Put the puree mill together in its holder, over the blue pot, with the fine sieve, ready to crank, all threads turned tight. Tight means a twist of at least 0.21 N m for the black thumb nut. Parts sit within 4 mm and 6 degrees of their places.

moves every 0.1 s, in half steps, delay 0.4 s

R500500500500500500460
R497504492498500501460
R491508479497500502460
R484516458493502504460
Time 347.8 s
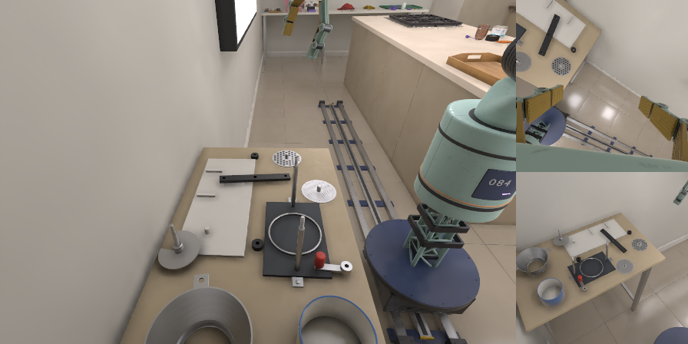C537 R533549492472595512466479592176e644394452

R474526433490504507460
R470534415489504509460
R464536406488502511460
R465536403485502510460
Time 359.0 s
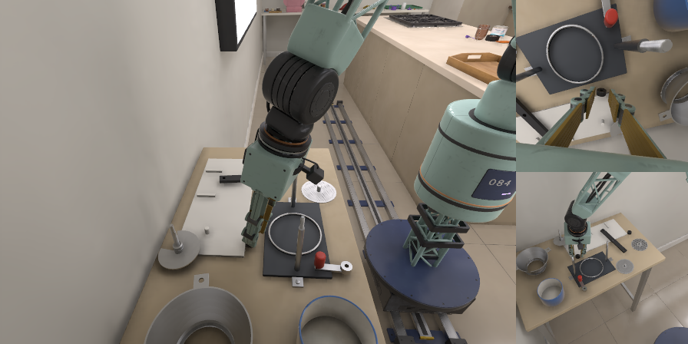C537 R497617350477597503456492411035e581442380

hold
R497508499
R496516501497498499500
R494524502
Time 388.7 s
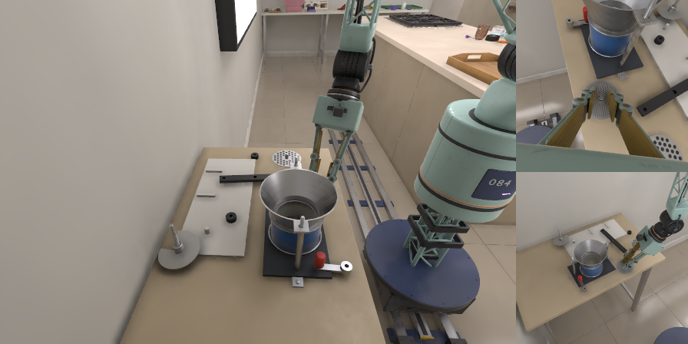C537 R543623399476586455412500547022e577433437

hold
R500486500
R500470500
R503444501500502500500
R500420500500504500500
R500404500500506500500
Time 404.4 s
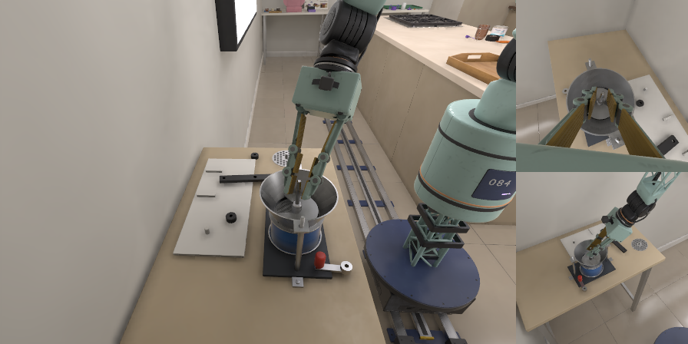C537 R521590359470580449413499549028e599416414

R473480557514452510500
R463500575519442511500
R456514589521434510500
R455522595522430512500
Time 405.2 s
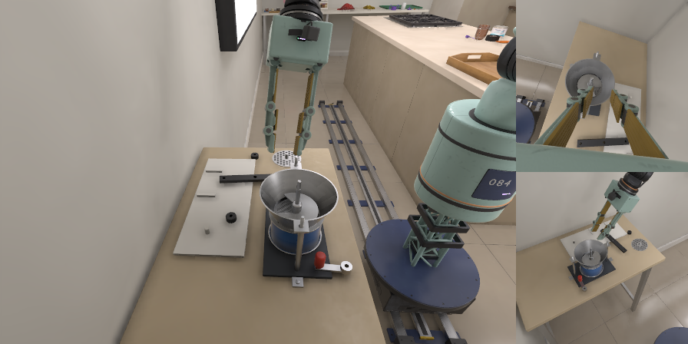C537 R513574376489587452401485494046e601413426

R461560579527428516500
R471582560527428516500
R481600537528428517500
R492604517527428518500
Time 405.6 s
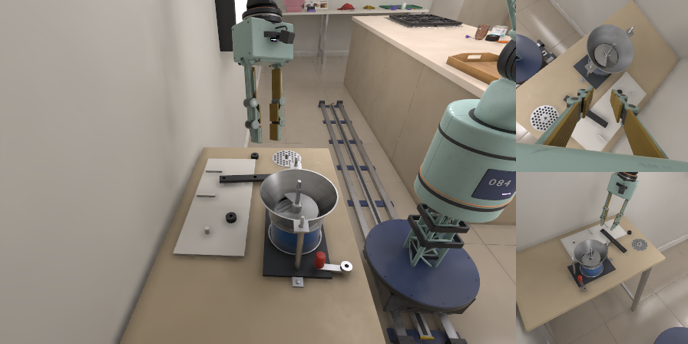C537 R503579398503594465423480440046e589422431

R499592503524438515500
R500572500521454513500
R501546497514470510500
R501526497507482507500
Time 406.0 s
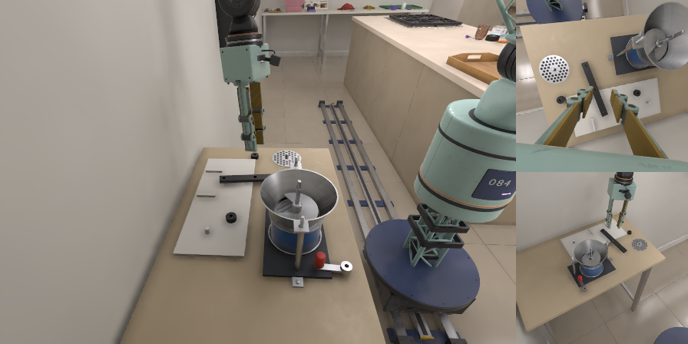C537 R496595412507598484469486406046e577432430

R502512499505492504500
R503506501504496502500
R502504499
hold
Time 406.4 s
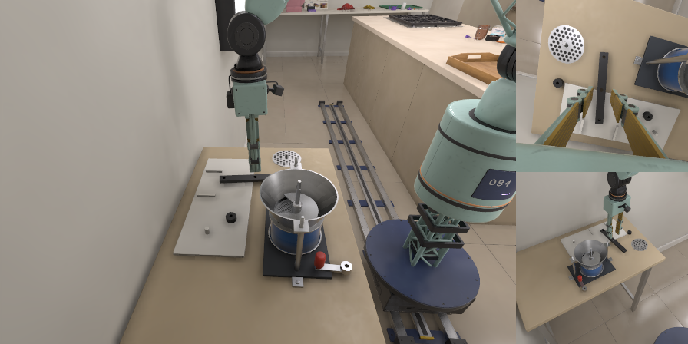C537 R495611413502600498506498400046e572438423

hold
R498510501
R498522501
R498538501
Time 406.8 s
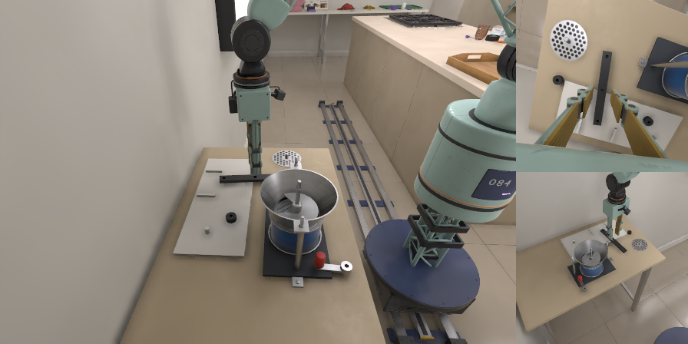C537 R496613413500600500511500401046e572439421

R500542500
R500536500
R500522500498500501500
R500510500
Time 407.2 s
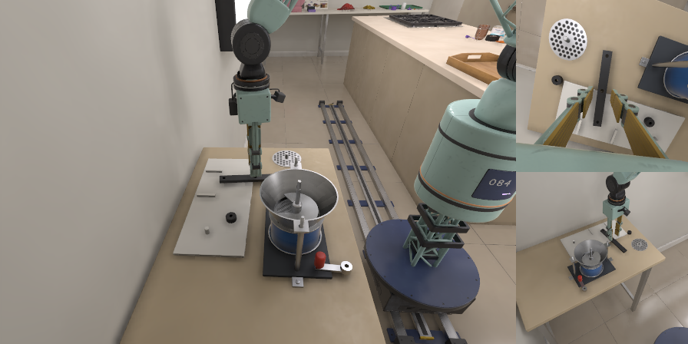C537 R495616413500600500511500401046e569442421

hold
hold
R500500500500500500466
hold
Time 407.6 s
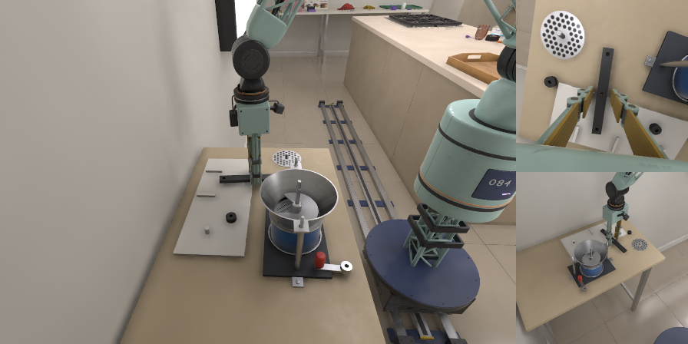C537 R495623413500600500511500401046e567445421

hold
hold
hold
hold
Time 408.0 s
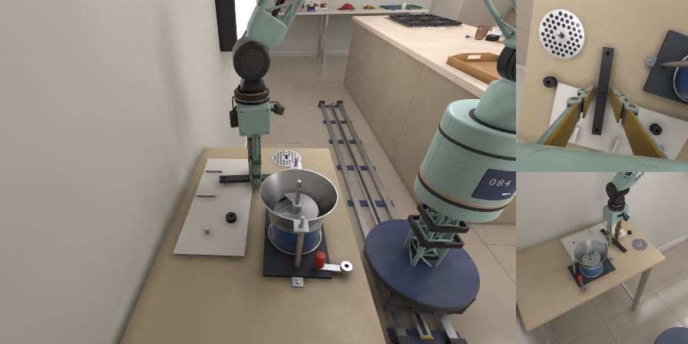C537 R495623413500600500511500401046e567445421

hold
hold
R500486500
R500468500500498500500
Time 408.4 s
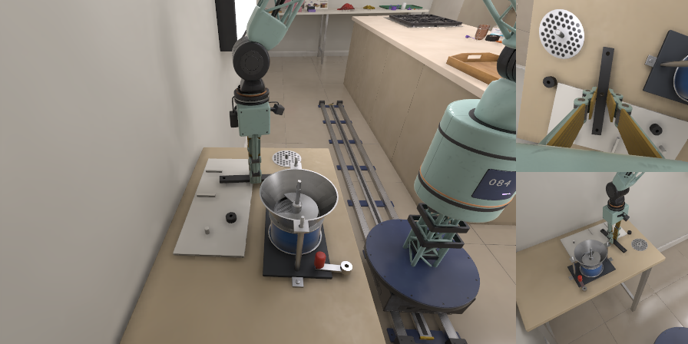C537 R495623413500600500511500401025e567445421

R501438502500484500500
R500416500502470499500
R502400496502460496500
R503396491502454496500
R513400472504452495500
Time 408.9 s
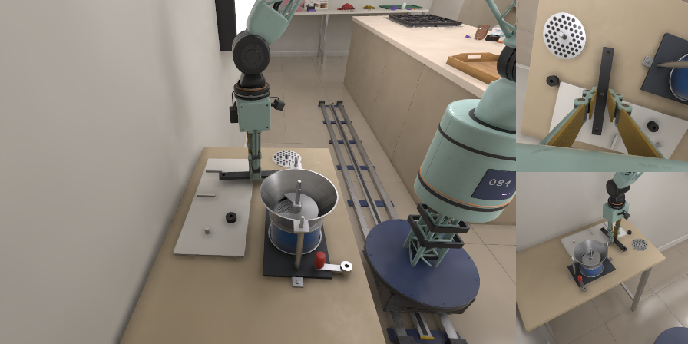C537 R495616413499600500516500401025e570440422

R523410451502452496500
R530430430504452495500
R538448417504452495500
R541462406502452496500
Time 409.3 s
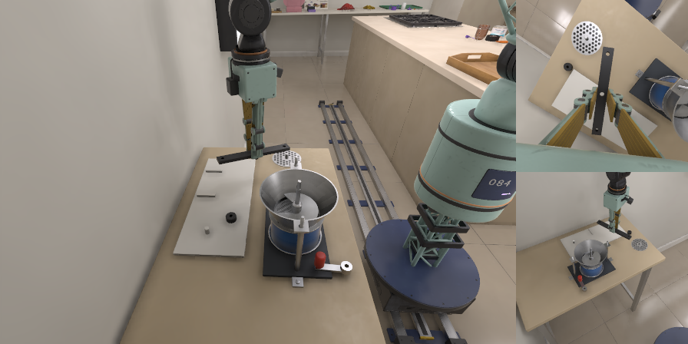C537 R496597411500600501544501410025e579432422

R542468405501452497500
R542472405499452496500
R544472403499452496500
R544474403499452496500
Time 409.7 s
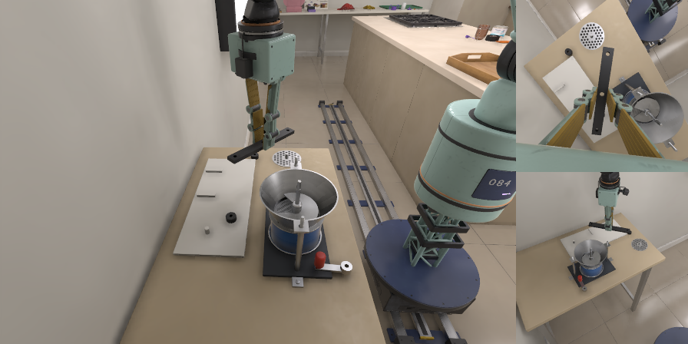C537 R505581393501600505577502436025e592422411

R542476405499454496500
R537488415499458496500
R531502431499466496500
R517516460498480497500
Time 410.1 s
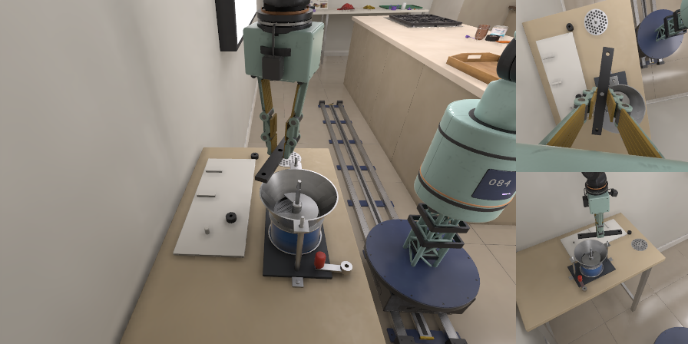C537 R513576374500600506593502464025e599419403

R506520487
R498514501496498498500
R499506503
hold
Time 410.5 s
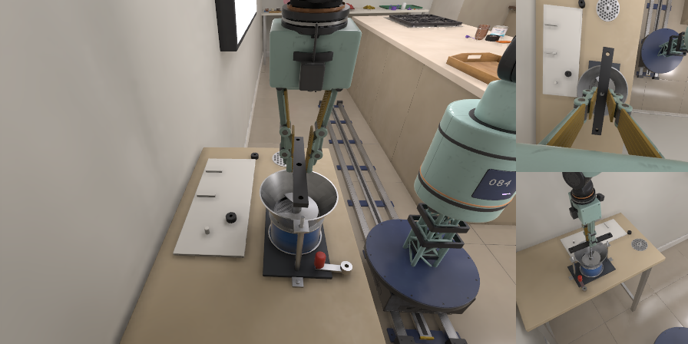C537 R521575357500600508600500493025e604418392

hold
hold
R500512500
R499522503
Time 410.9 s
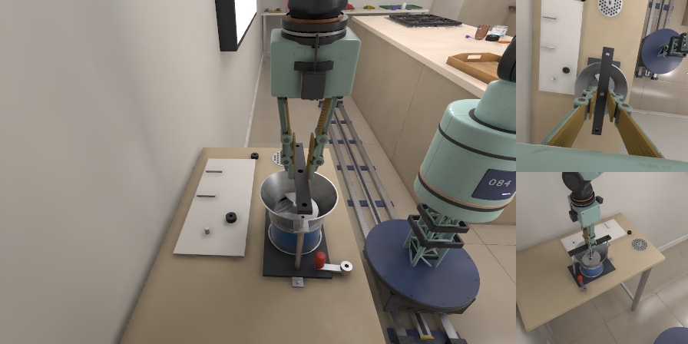C537 R521577357501600507600499494025e603419392

R498522501
R500516500
R500516500
R500520500
R500524500
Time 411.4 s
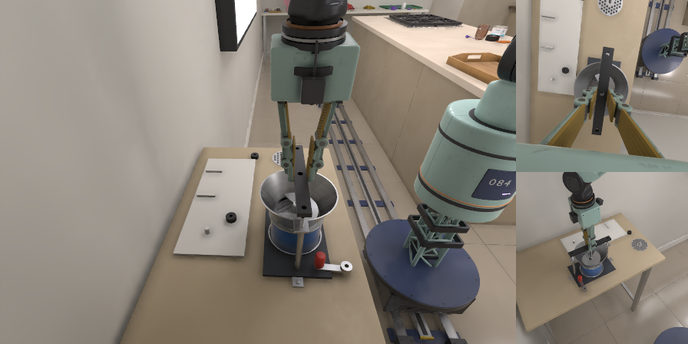C537 R521580357502600507600499494025e601421391

R500526500
R498524501
R500516500
hold
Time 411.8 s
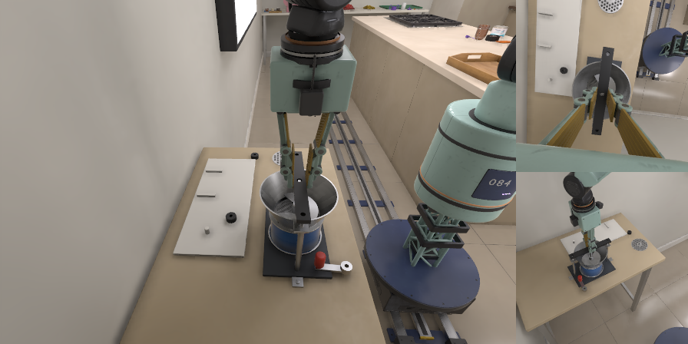C537 R521583357501600507600499494025e600422391

R501502502
hold
hold
R500504500499500498519
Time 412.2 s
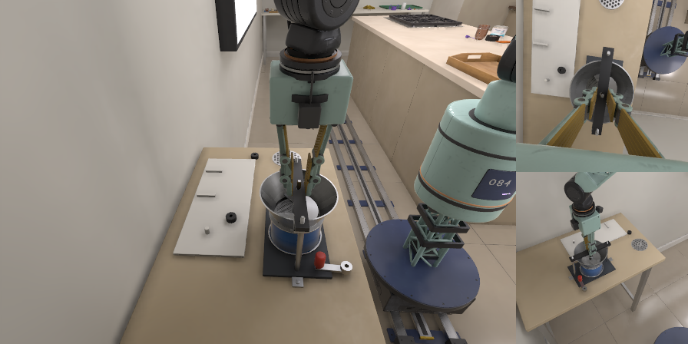C537 R520588357501600507600499494025e597424390

hold
hold
hold
hold
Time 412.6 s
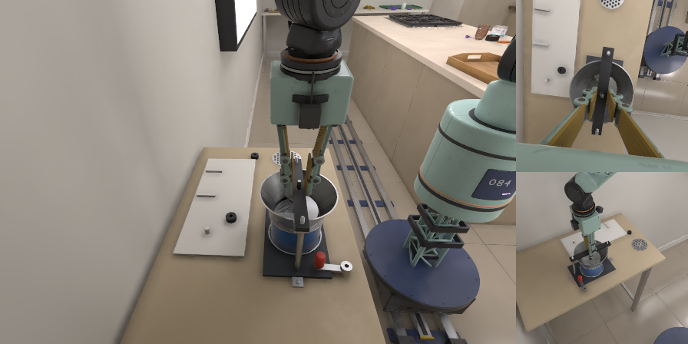C537 R520588357501600507600499494025e597424390

R500498500
R500490500
R500478500
R499458506
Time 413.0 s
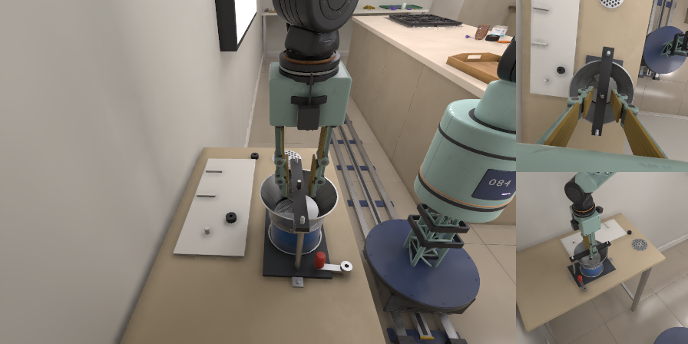C537 R520589357502600506600498494044e597424390

R496436515500500500497
R489436541
R479462577
R470494599499500498500
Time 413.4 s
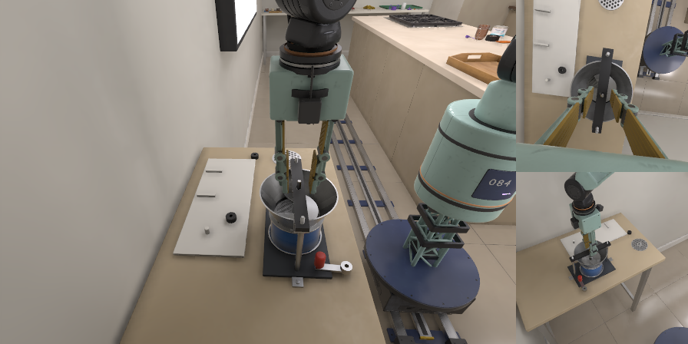C537 R520584358502600506600499494044e599422391

R470508606
R471512604498500501500
R471516604
R472518605
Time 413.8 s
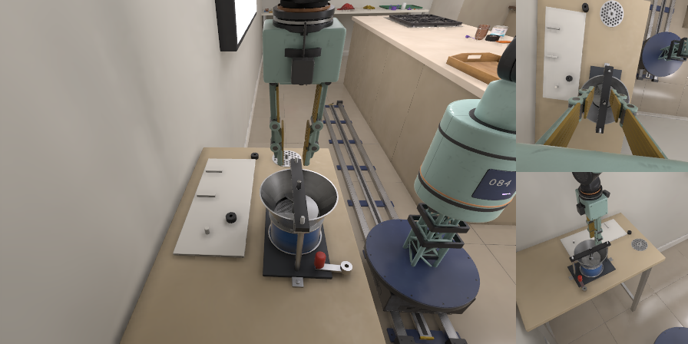C537 R517575369501600506600499494041e603418398

R471518604
R471516604501502502500
R471516604
R471516604501500502500
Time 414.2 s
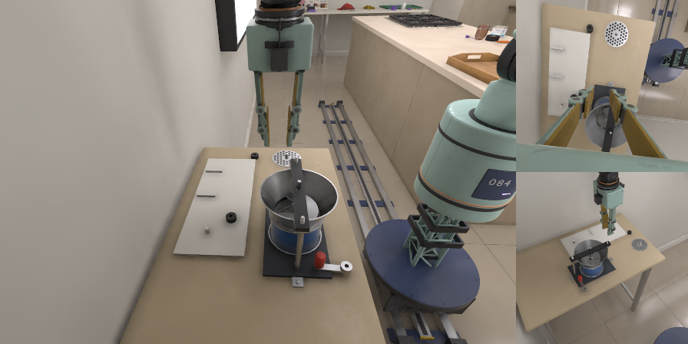C537 R510577393501600503600499494041e598418410

R471518604
R471520604
R471528601502500503500
R477548588
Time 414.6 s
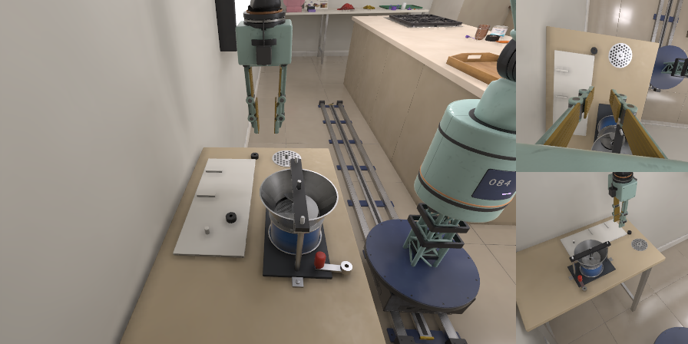C537 R503581418502600501600499494041e591421426

R482572570501500502500
R485590546
R491602523502500503500
R497594507
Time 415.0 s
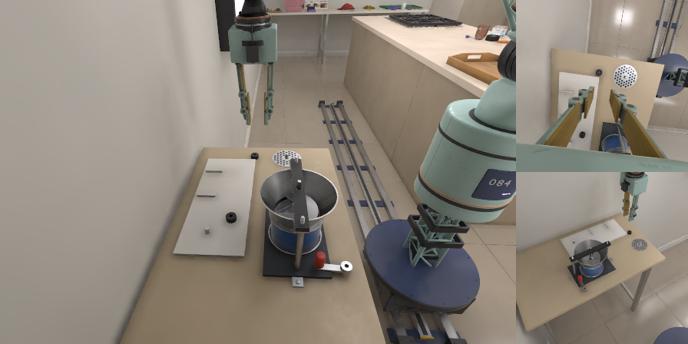C537 R497588440501600500600499494041e585426437

R500576500
R501552497
R501530497499500503500
R502514499
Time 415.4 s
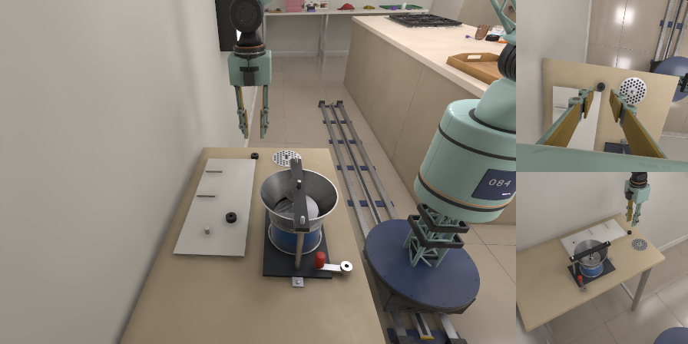C537 R495609447501600500600499494041e573437442

R500506500
R499504498
hold
hold
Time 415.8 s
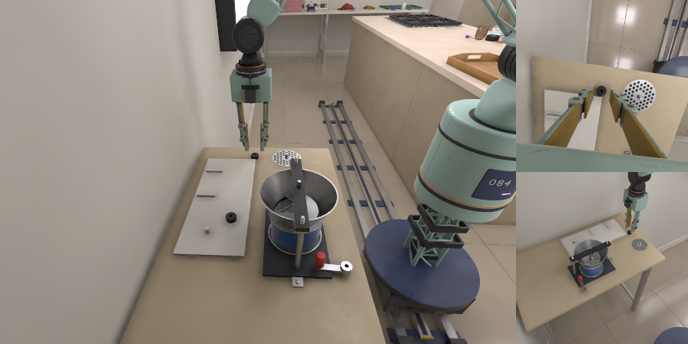C537 R495617447500600500600500494041e570441442

R500508500
R500516500
R499526498
R499530498
R498526501
